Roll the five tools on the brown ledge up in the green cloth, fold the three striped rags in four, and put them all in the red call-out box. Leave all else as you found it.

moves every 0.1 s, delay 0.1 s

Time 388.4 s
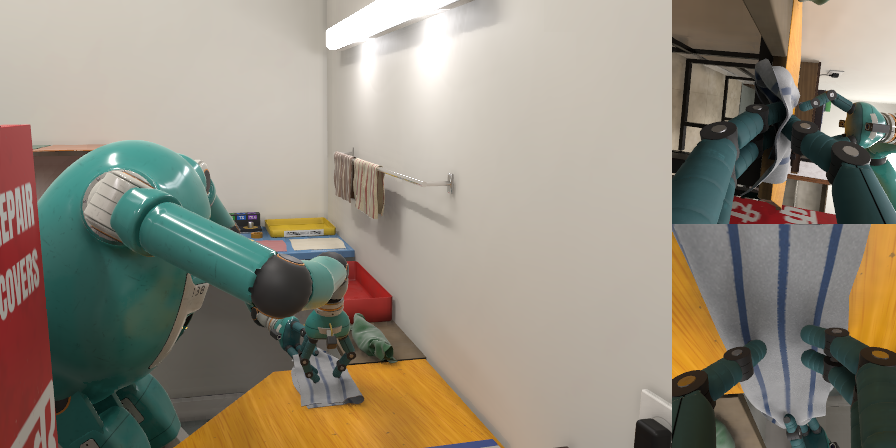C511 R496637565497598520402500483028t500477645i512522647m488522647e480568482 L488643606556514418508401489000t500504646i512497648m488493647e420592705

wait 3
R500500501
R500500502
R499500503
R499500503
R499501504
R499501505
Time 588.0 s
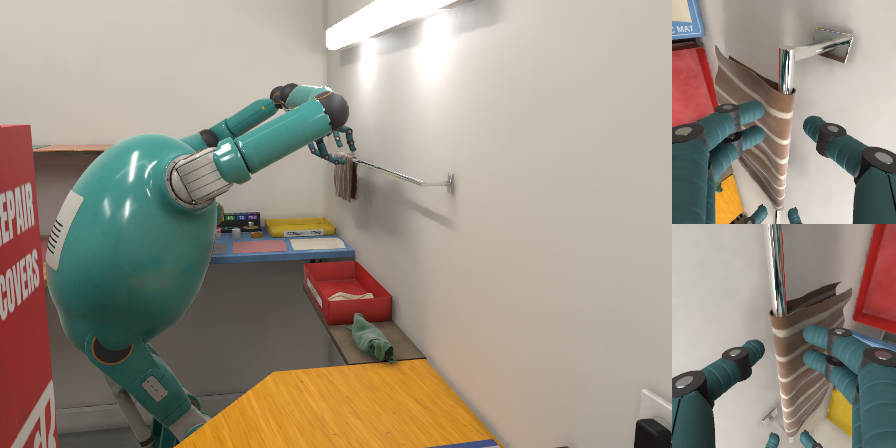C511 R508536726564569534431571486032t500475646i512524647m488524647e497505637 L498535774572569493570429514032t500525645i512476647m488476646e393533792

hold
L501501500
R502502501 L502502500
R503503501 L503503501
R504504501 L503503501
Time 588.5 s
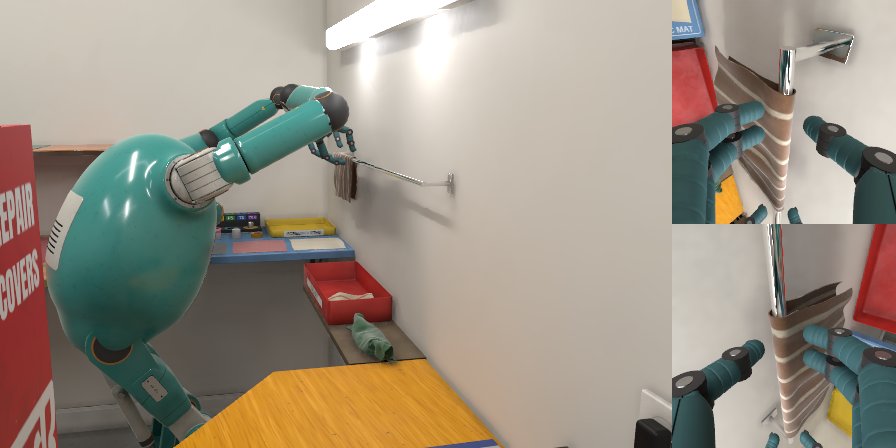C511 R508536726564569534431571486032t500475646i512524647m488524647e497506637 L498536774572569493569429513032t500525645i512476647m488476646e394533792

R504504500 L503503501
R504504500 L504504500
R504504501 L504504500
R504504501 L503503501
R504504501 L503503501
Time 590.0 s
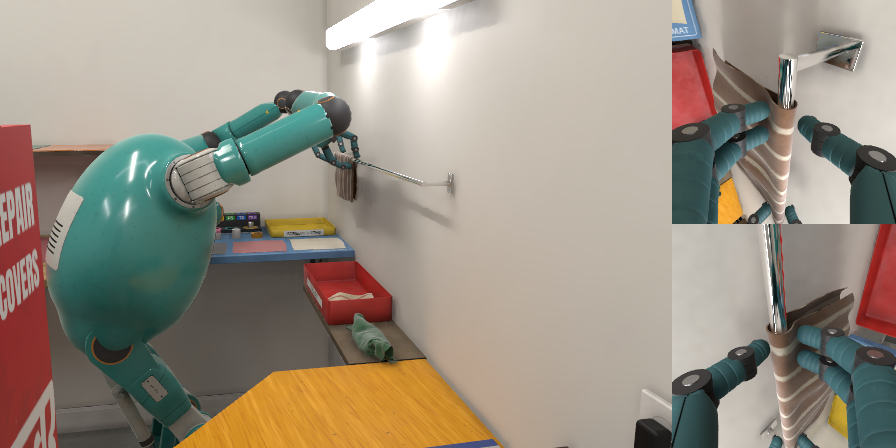C511 R512540726564569534431571486021t500480646i512518647m488518647e498508637 L501539775572569493569429513022t500520645i512481647m488480646e396535792

Rt500505500i500494500m500494500 Lt500495500i500505500m500504500
Rt500506500i500494500m500494500 Lt500495500i500505500m500504500
Rt500506500i500494500m500494500 Lt500495500i500505500m500504500
Rt500502499i500494499m500494499 Lt500494500i500506500m500504500
Ri500493499m500492499 Lt500498499i500507499m500504500
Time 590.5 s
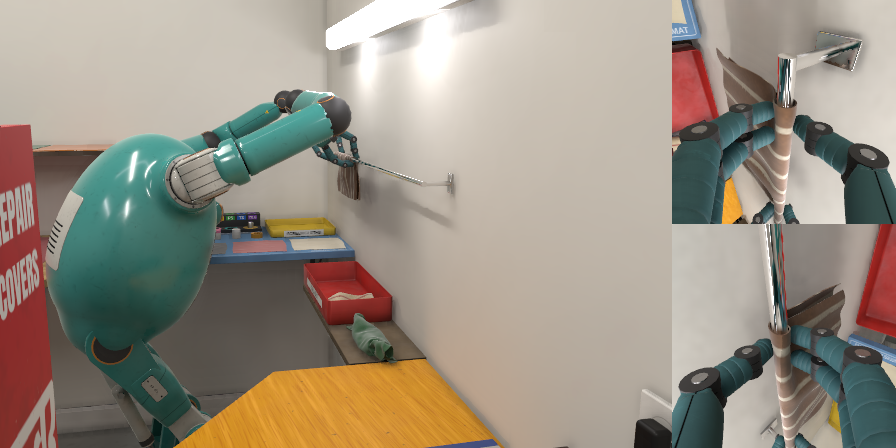C511 R512540726564569534431571486011t500484647i512511648m488512648e498508637 L501539775572569493569429513013t500515646i512485647m488485646e396535792

Ri500492499m500492499 L501501500i500508499m500505500
Ri500492499m500497499 Li500503499m500506500
Ri500494498 Lm500506500
Rt500507498i500494497m500493497 Lt500497499m500508499
Rt500510496i500491495m500490496 Lt500496499i500506498m500505498
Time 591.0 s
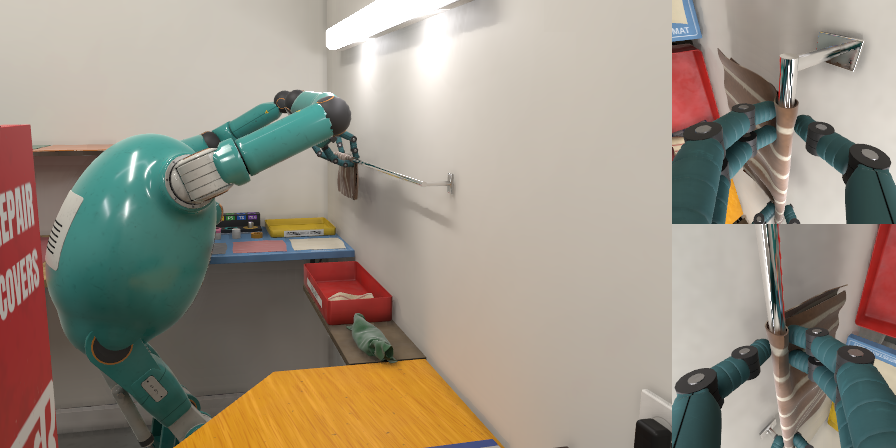C511 R512540726564569534431571486011t500482647i512509649m488511648e498508637 L501539775572569493569429514012t500516646i512486648m488487648e395535792

Rt500512495i500489495m500488495 Lt500492497i500508497m500507496
Lt500489496i500511496m500510495
hold
Lt500489496
hold
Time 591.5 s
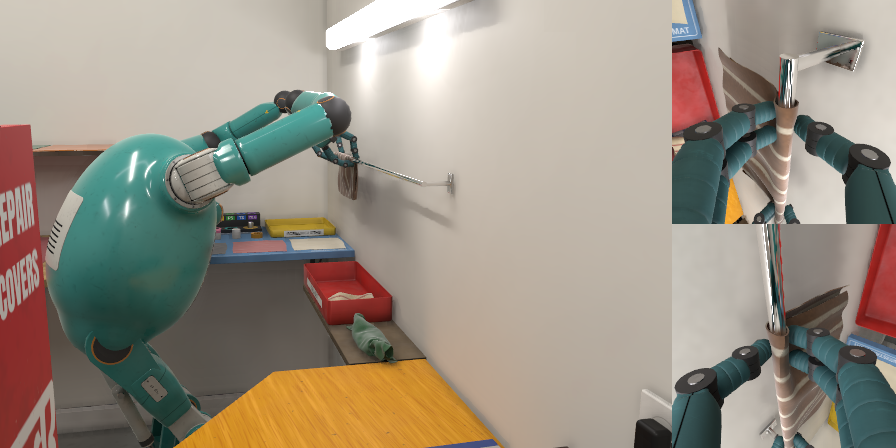C511 R512540726564569534431571486010t500483646i512509648m488510648e498508637 L501539775572569493570429513012t500516646i512487648m488487648e395535792

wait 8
Ri500490496
Rt500509497i500495497m500493497 Lt500493497i500507497m500506497
Rt500504499i500502498m500500498 Lt500497498i500501498m500501498
Rt500502499i500505498m500504498 Lt500500499i500499499m500498499
Ri500505499 Li500499499
Ri500504499m500503499
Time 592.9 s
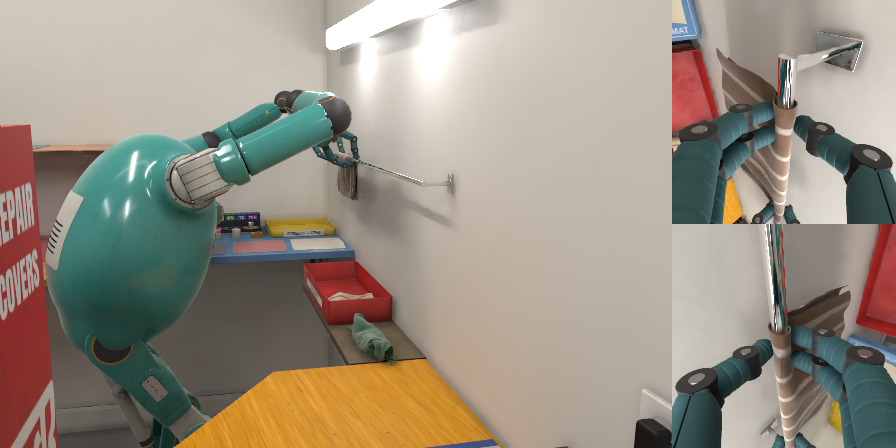C511 R512540726564569534431571487012t500484646i512513646m488513647e498508637 L501539775572569493569429513014t500516645i512485647m488485647e396535792

R499500500i500502500
R499500500m500500501 L499499500
R498499500m500501501
Rt500504499i500498500m500499500 L499498500
R498499500t500507497i500496498m500496498 L499498500
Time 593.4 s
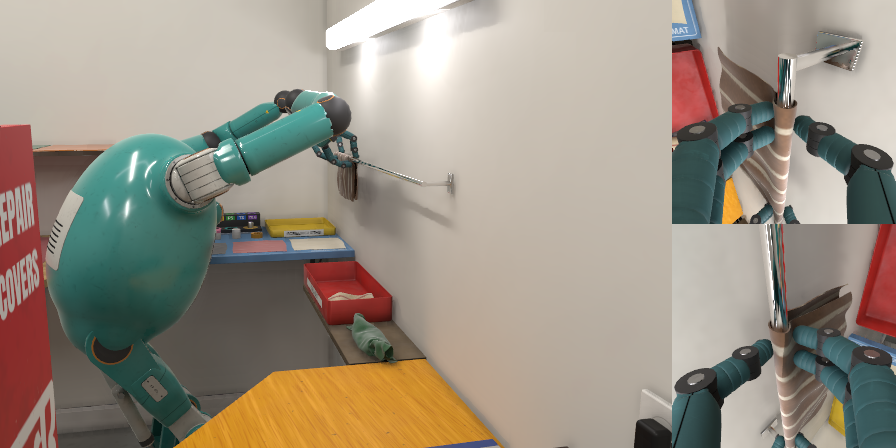C511 R512540726564569534431571486015t500483646i512515646m488515647e498508637 L501539775572569493569429513014t500516645i512485647m488485647e396535792

R498499500t500508497m500495498 L498498500
R497499500t500506498i500497499m500497499
R497499499t500506498 L499499499
R497499499 L499499499
Ri500498500 Li500501500
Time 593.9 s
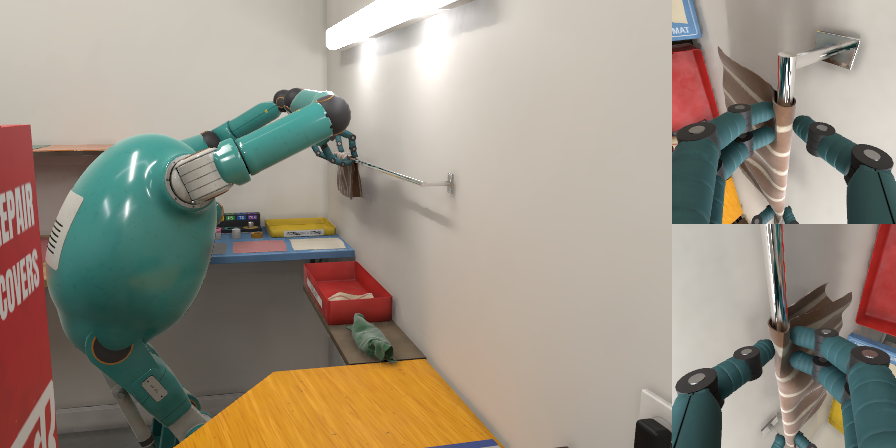C511 R511539726564569534431571487011t500485645i512513645m488512645e498508637 L501538774572569493569429514014t500516645i512485647m488485647e395534792

Rt500505499i500499500
Rt500504499m500501500
Rt500503499i500501500
Rm500501501 Lt500499500i500502500m500502500
Rt500506498i500498499m500499500 Lt500496500i500505500m500505500
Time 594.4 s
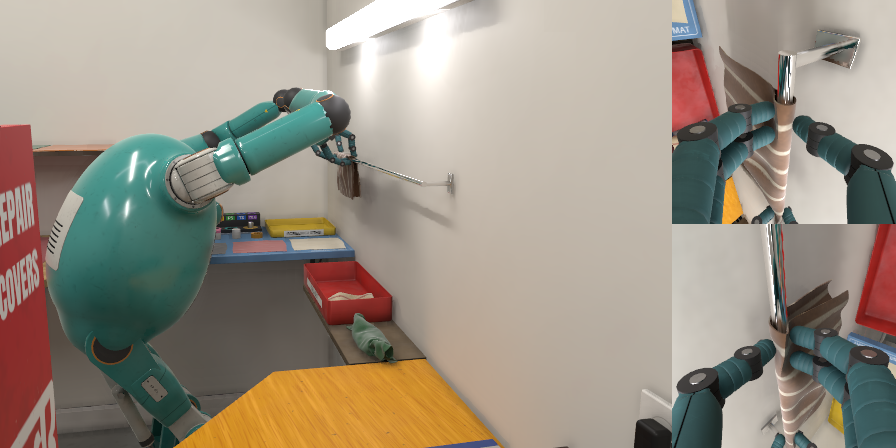C511 R511539726564569534431571487011t500485645i512513646m488512645e498507637 L500538774572569493569429514014t500516645i512485647m488485647e395534792

Rt500509497i500495499m500496499 Li500506500m500505500
Lt500496501i500506500m500505500
Rt500508497m500498499 Lt500495500i500508499m500506500
Rt500506498i500498499 Lt500498499i500504498m500507499
Lm500508499
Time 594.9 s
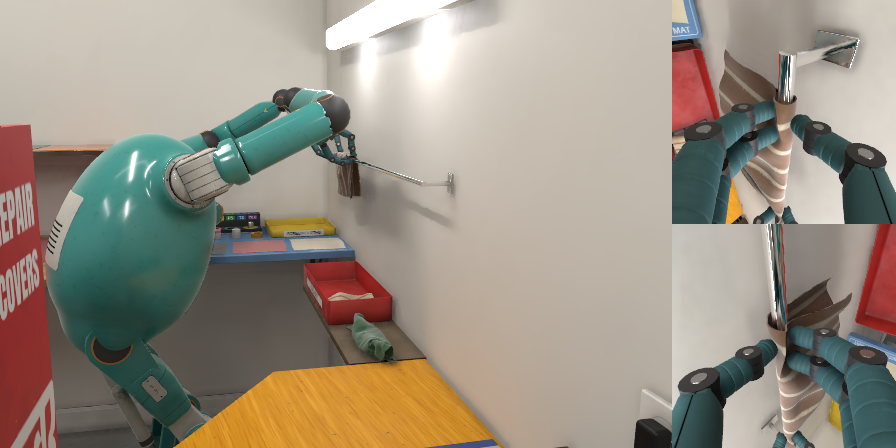C511 R511538726564569534431571487008t500486645i512512646m488509645e498507637 L500538774572569493569429514010t500514647i512486649m488488648e395534792

Ri500498499 Lt500495498i500507497m500505498
Lt500492497i500509497m500507497
Lt500490497i500510497m500508496
hold
Lt500491497i500509497
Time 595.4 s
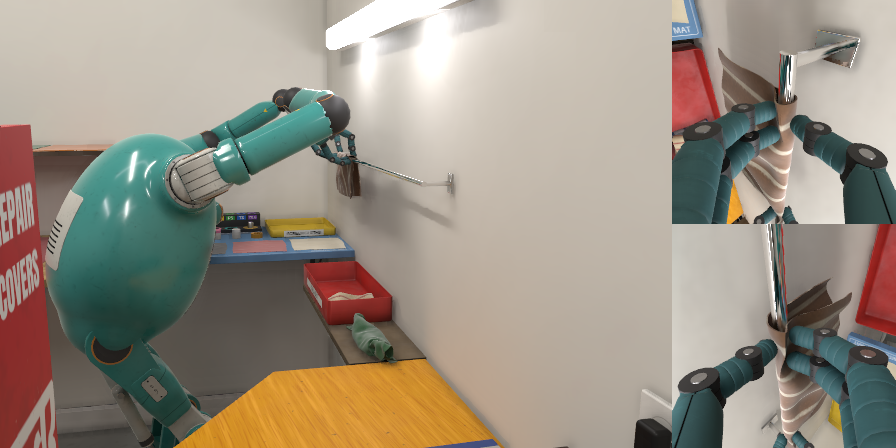C511 R511538726564569534431571487008t500486645i512512646m488509645e498507637 L500537774572569493569429513008t500513646i512487648m488490648e395534792

hold
hold
Rm500501501
hold
hold
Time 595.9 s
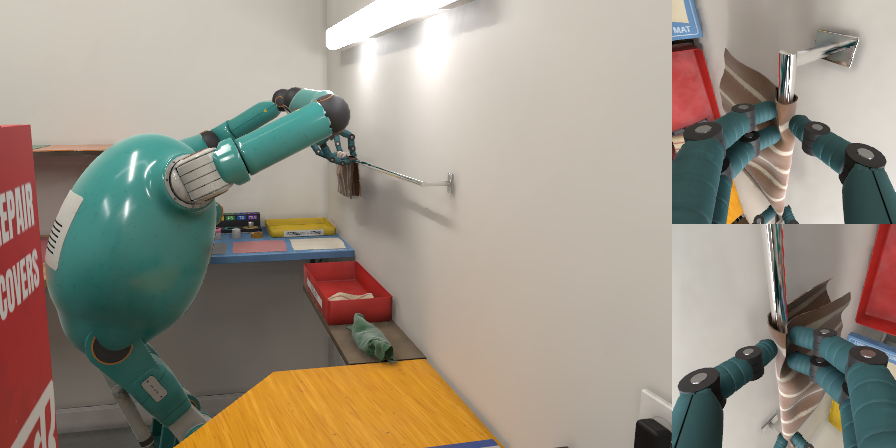C511 R511538726564569534431571487008t500486645i512512646m488510645e498507637 L500537774572569493569429514008t500513646i512486648m488490647e395534792

hold
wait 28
L502501500
R500501500
L501501500i500510497
R499500500 Lt500492497
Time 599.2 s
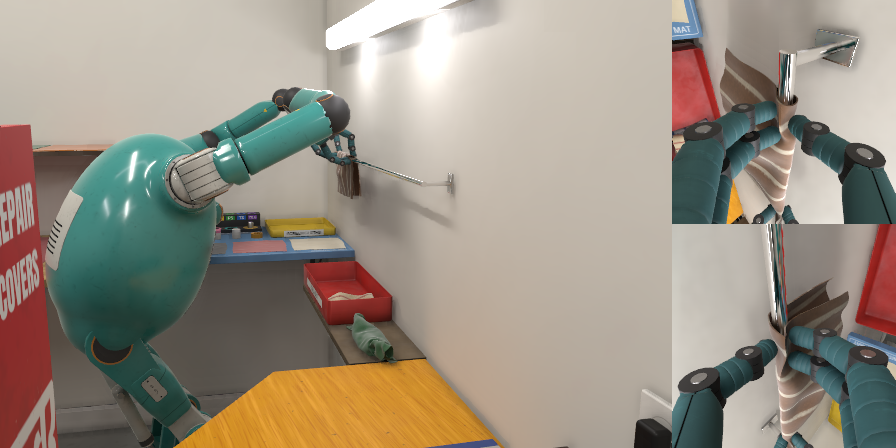C511 R511538726564569534431571487008t500486645i512512646m488510645e498507637 L500537774572569493569429514007t500512646i512486648m488490647e395534792

Rt500506498i500497499m500498499 L501501501t500492496i500511496m500507497
R500501500t500507498i500496499 L501501501t500491497i500511496
R500501500t500506498i500496499m500497499 L502501501t500492497m500506498
R500500500t500506498m500497499 L502501501
Ri500497499
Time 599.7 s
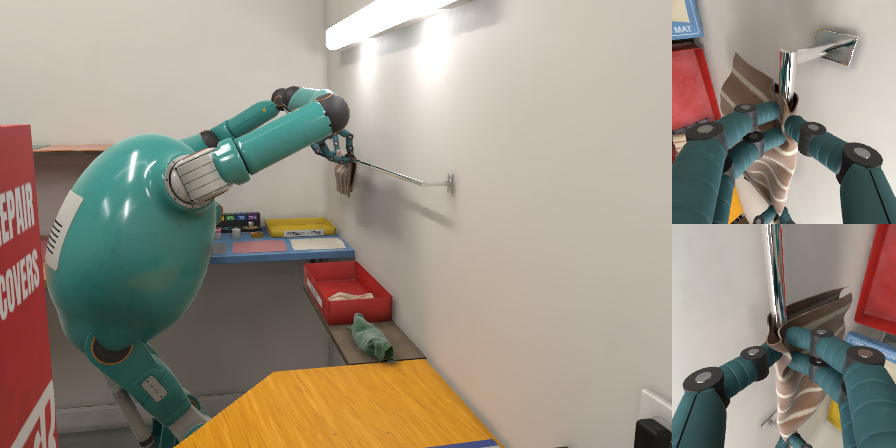C511 R510538726564569534431571486000t500492644i512509645m488509645e498507637 L499537774572569493569429514000t500509645i512489647m488495645e394534792

R501500500 L501501501
R500500500t500503499m500497500 L501500500
R500499500i500497500 L501500500
R500499500
R499499500t500504498m500497499 L500500500
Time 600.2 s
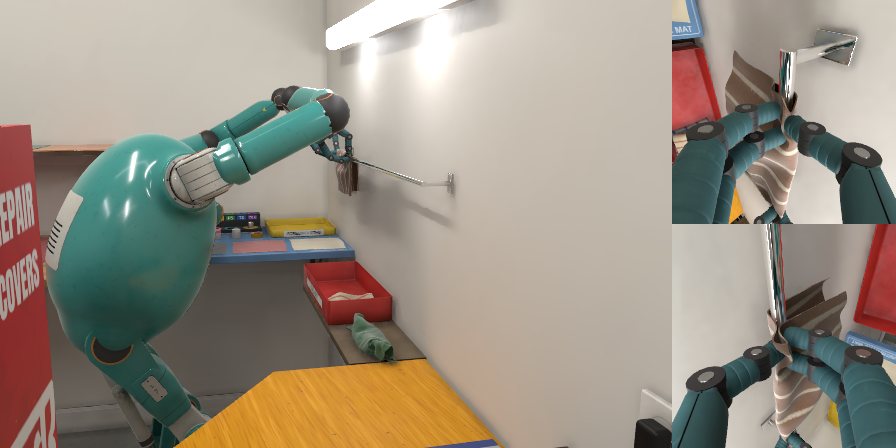C511 R509537726564569534431571486000t500493643i512508645m488508645e497507637 L499537774572569493569429514000t500508645i512489647m488495645e394534792

R499499500i500497499 L500499500e498495500
R499499500m500497499 Le498496500
Ri500497499 L500499501i500508497
R499500500
L500500500
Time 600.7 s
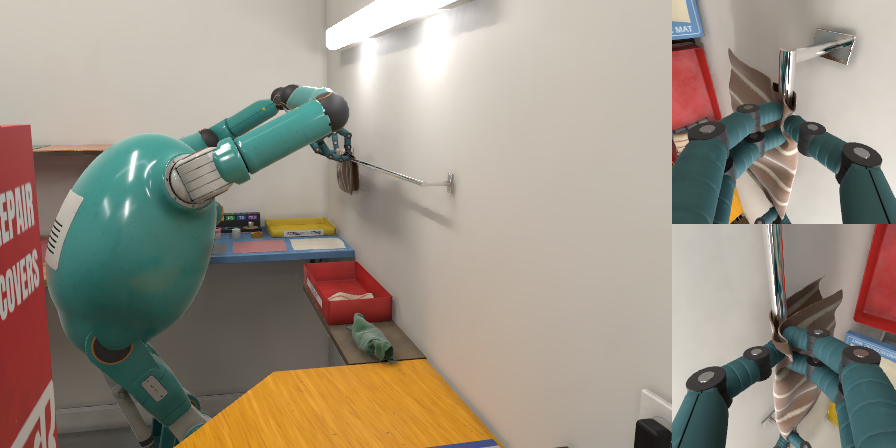C511 R509537726564569534431571486000t500493643i512507645m488507645e497506637 L499536774572569493569429514000t500508645i512491647m488495646e394532792

R499499500
hold
L501500500
hold
hold
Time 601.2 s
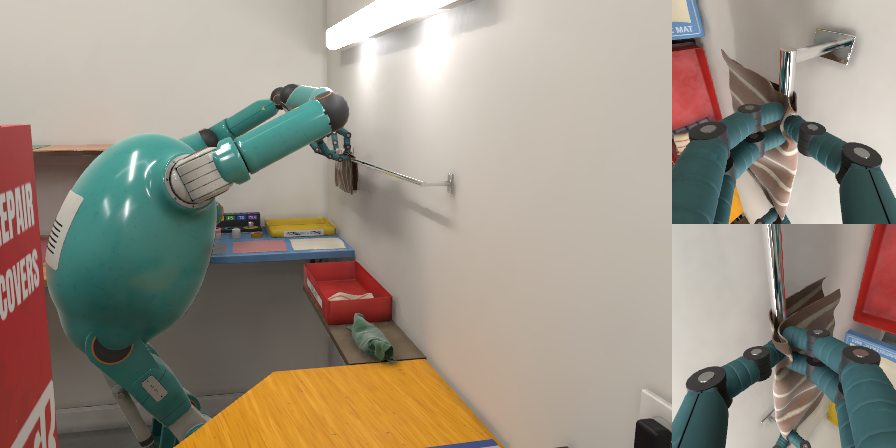C511 R508536726564569534431571486000t500493643i512507645m488507645e497506637 L499536774572569493569429514000t500508645i512492646m488495646e393532792

hold
hold
hold
hold
hold
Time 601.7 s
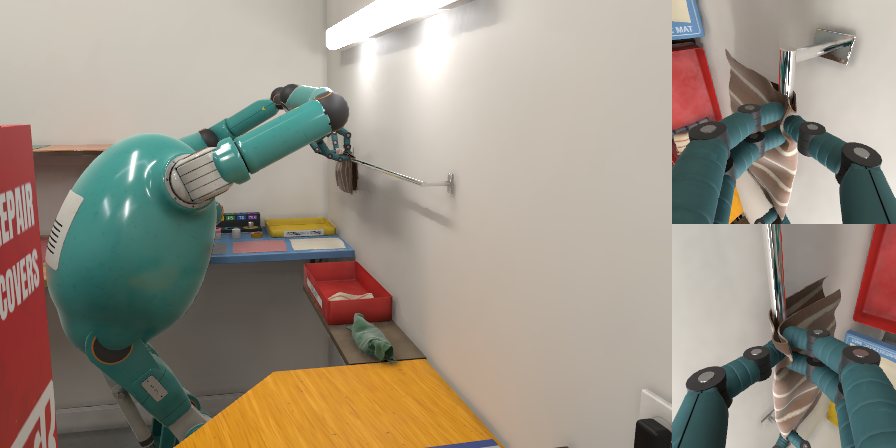C511 R508536726564569534431571486000t500493643i512507645m488507645e497506637 L499536774572569493569429514000t500508645i512492647m488495646e393532792

hold
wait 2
R500497500t500506497i500496498m500496498 L500497500t500492497i500508497m500506498
R499493500t500509496i500493497m500493497 L499493500t500489495i500511496m500508497
R497488499 L497488500t500488494i500511495m500509496
R496486499t500509496 L496486499i500509496
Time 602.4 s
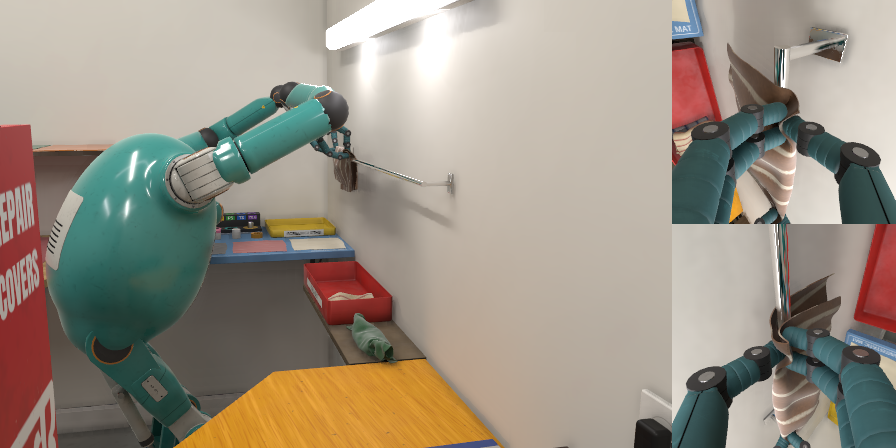C511 R508535726564569534431571486000t500494643i512507645m488507645e497505637 L498534774572569493569429514000t500508645i512494646m488495646e394532792

R495483499 L495483499m500509496
R494481499t500509496 L494482499
R493481499e492486500 L493481499
R492481499e492487501 L492481499
R492481499 L492481499
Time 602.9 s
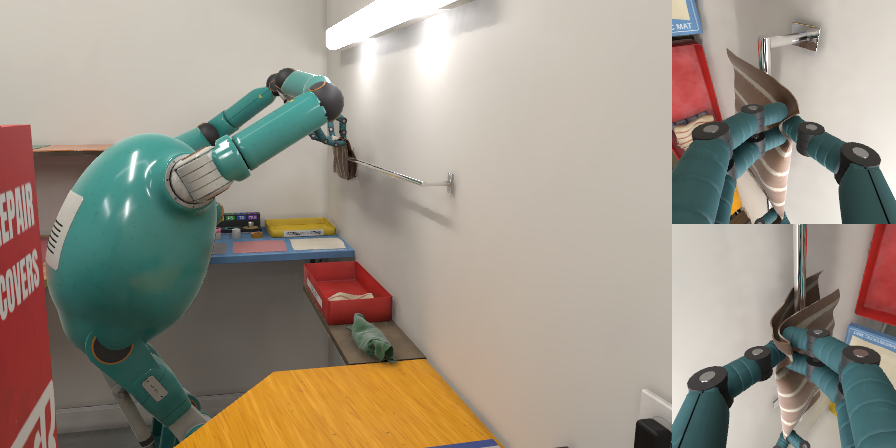C511 R505525725564569534431571486000t500494643i512507645m488507645e494500637 L495524774572569493569429514000t500507645i512495646m488495646e394528791

R491481499 L491481498
R490482498i500492497 L490481498
R489483498 L489482499
R489485498 L489485498
R488487498 L488487498
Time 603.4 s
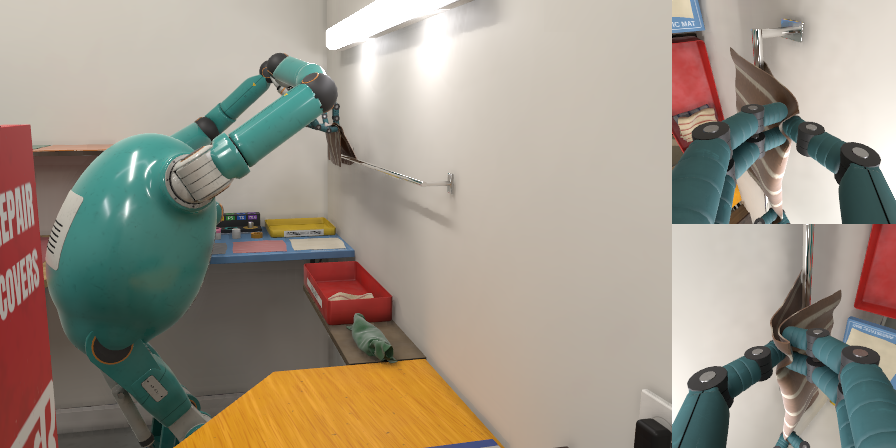C511 R500516724564569534431571486000t500494643i512507645m488507645e490495638 L490515773572569493569429514000t500507645i512495646m488495646e393523791

R486489498t500510496 L486490498
R484490498 L485491497
R483492497m500492497 L483491497
R482493497t500510495 L482492497
R482494497 L482494497
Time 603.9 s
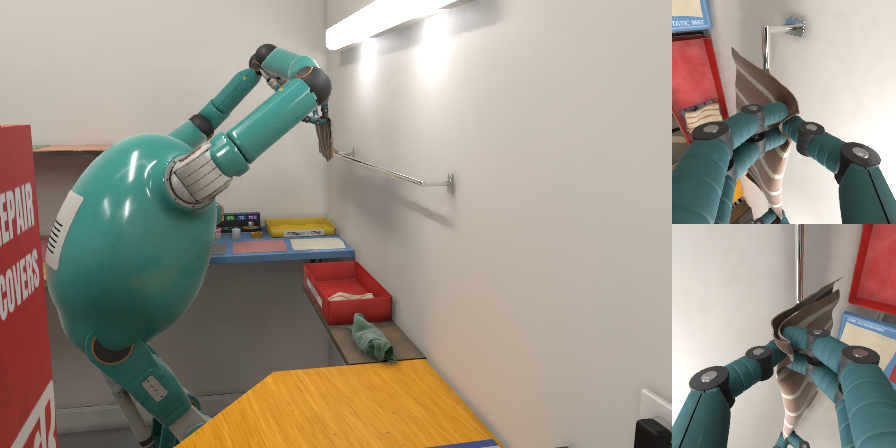C511 R491509723564569534431571486000t500495644i512507645m488508646e487491640 L481509771572569493569429514000t500507645i512495646m488495646e388520791

R483495497 L484496497
R487497498 L487497498
R491499498 L490498499
R496500499
L499500499
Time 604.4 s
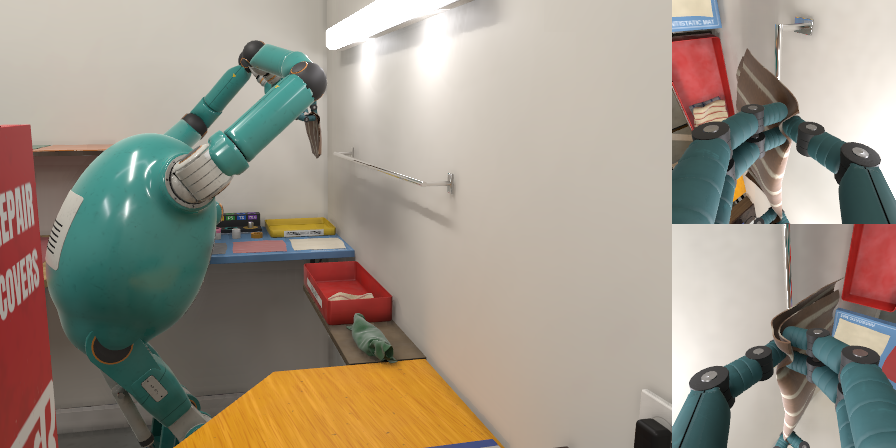C511 R484508721564569534431571486000t500495644i512507645m488507646e484488641 L474507770572569493569429514000t500507645i512495646m488495646e382519792

R500500500
hold
hold
hold
hold
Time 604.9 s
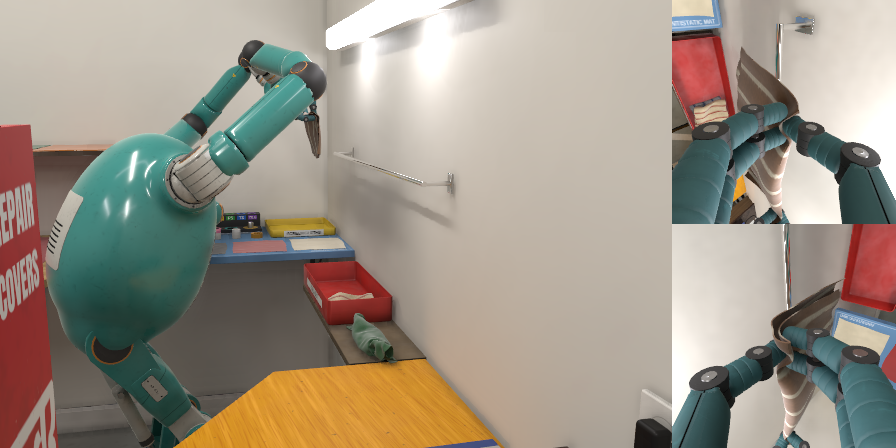C511 R484507721564569534431571486000t500495644i512507645m488507646e484488641 L474507770572569493569429514000t500507645i512495646m488495646e382519792

hold
hold
hold
hold
hold
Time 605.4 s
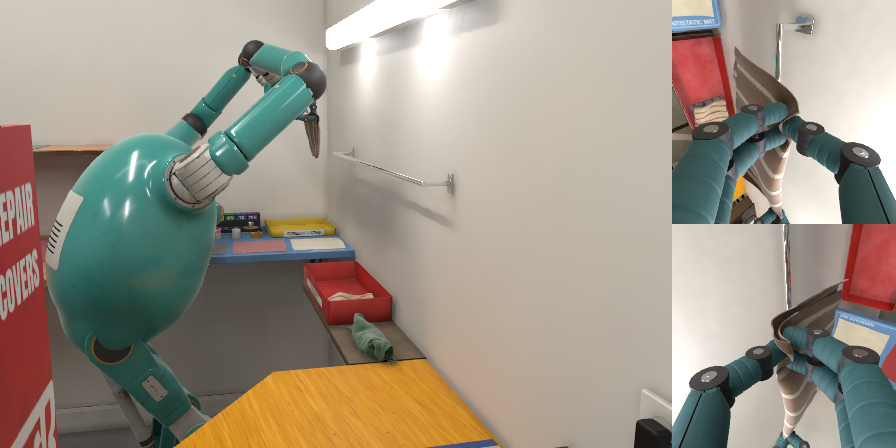C511 R484507721564569534431571486000t500495644i512507645m488507646e484488641 L474507770572569493569429514000t500507645i512495646m488495646e382519792

hold
hold
hold
hold
hold
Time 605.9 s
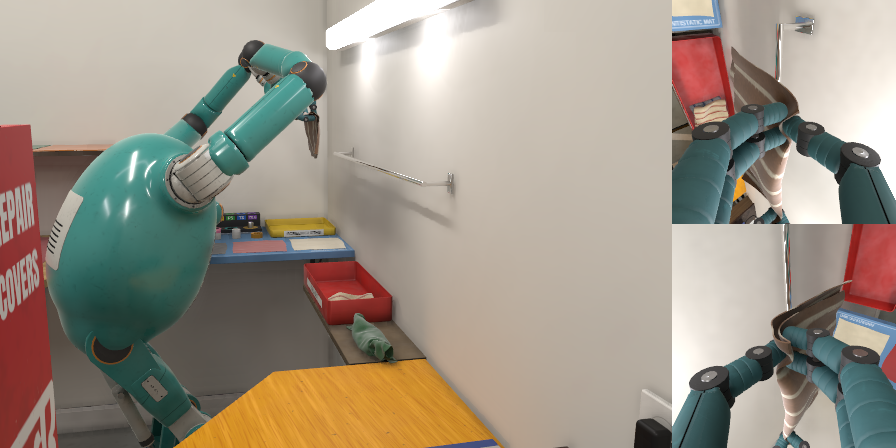C511 R484507721564569534431571486000t500495644i512507645m488507646e484488641 L474507770572569493569429514000t500507645i512495646m488495646e382519792

hold
hold
hold
hold
hold
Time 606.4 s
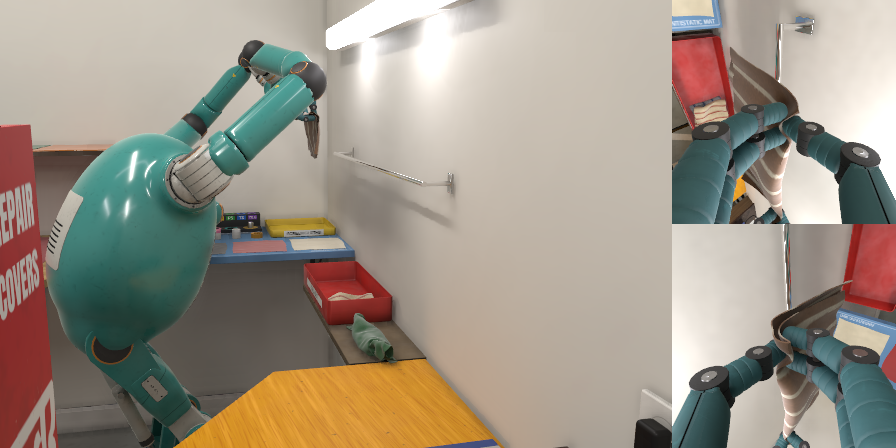C511 R484507721564569534431571486000t500495644i512507645m488507646e484488641 L474507770572569493569429514000t500507645i512495646m488495646e382519792

hold
hold
hold
hold
hold
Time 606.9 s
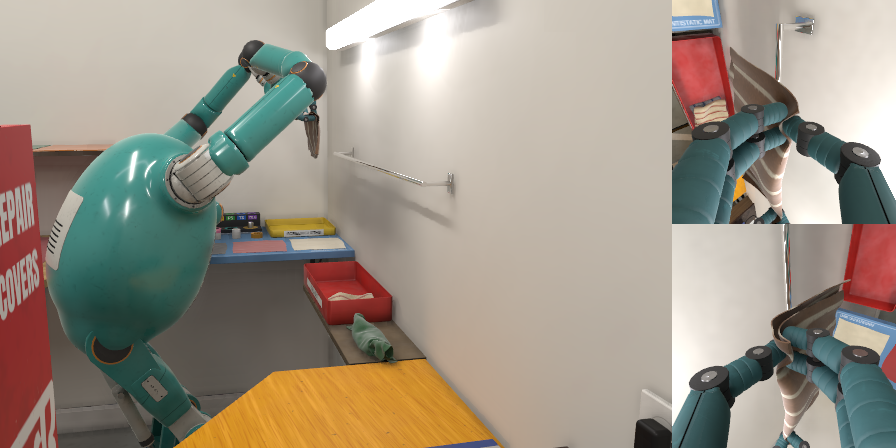C511 R484507721564569534431571486000t500495644i512507645m488507646e484488641 L474507770572569493569429514000t500507645i512495646m488495646e382519792

R500505497499499502500 L498505497499499501500
R500510493498498503500 L497511493498498503500
R500517489497497505500e507501486 L495517488498497505500
R500521486497496507500e508500480 L493522484497496507500
R499525483497496508500e512506480 L492526481496496509500
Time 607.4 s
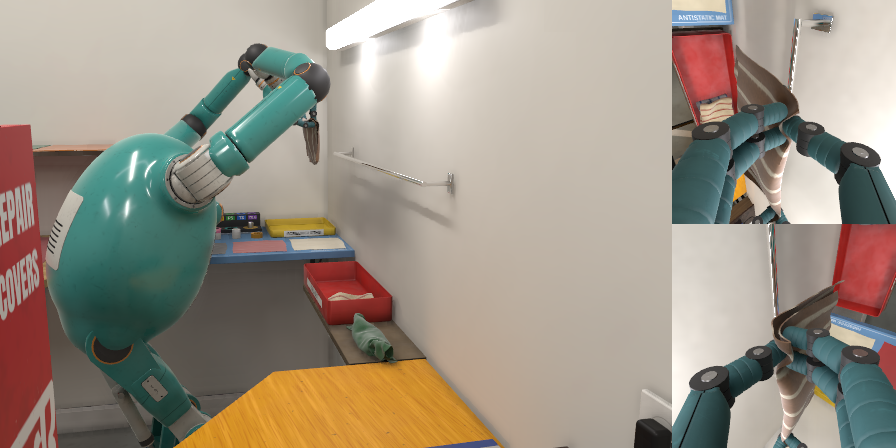C511 R484513718559574534427566482000t500495644i512507646m488507646e486489638 L472513766568573494572433518000t500507645i512495646m488495646e382520792

R499528481496496509500e515512482 L491528480496496509500
R500529481495495510500 L491529479496495509500
R500529482495495510500 L491529479496495510500
R500529482496495509500 L491530479495496510500
R500529482496495509500 L491529479495496509500
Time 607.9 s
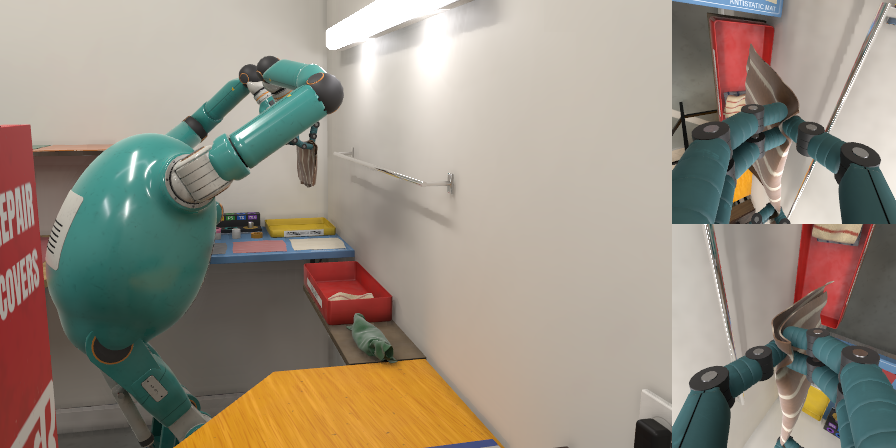C511 R483529708542585532419551471000t500495644i512507646m488508646e494495628 L467529755556583493580448529000t500507645i512495646m488495646e383522793

R500529482495496510500 L491529479496495509500
R499528482495496509500 L491529479496495509500
R500529482496495509500 L491529478495496510500
R500529482496495509500 L492529478495496510500
R500529482495495509500 L492529479496495509500
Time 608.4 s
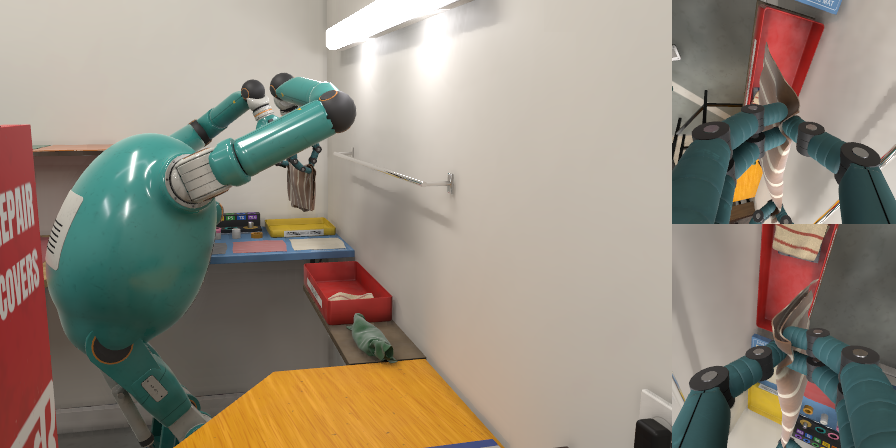C511 R482545698525593528415535460000t500495644i512507646m488508646e501506618 L462545743541590490585466540000t500507645i512495646m488495646e387525793

R499529483495495510500 L491529479496495509500
R499528483496496510500 L491529479496496509500e511506498
R500528483496496509500 L491529479496496509500
R500529483496495509500 L492528478496495509500
R500530483496495509500 L492530478495495509500
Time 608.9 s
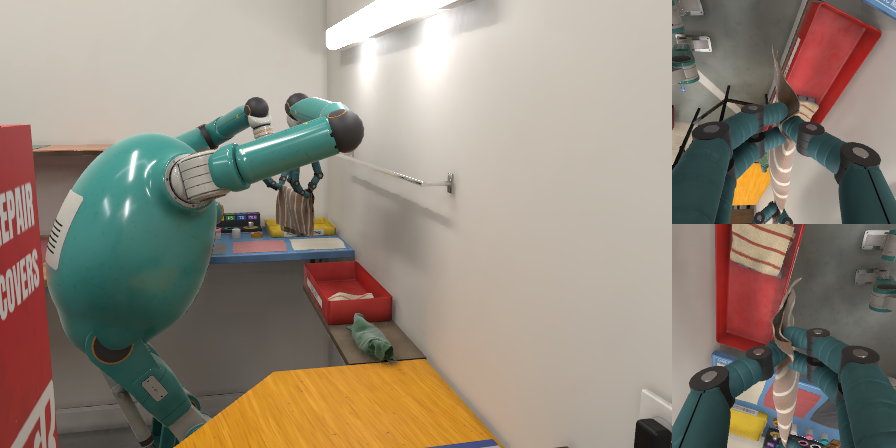C511 R481561688506597522415516450000t500495644i512507646m488508646e505516609 L457561731527595486585483550000t500507645i512495646m488495646e393529792

R499529483496495509500m500491496 L492529479495496509500
R499529483495495509500 L491529479496496509500
R499529483495496509500 L492529478496495509500
R499529484496496509500 L492529479496495509500
R500527485497496508500 L492527480496496508500
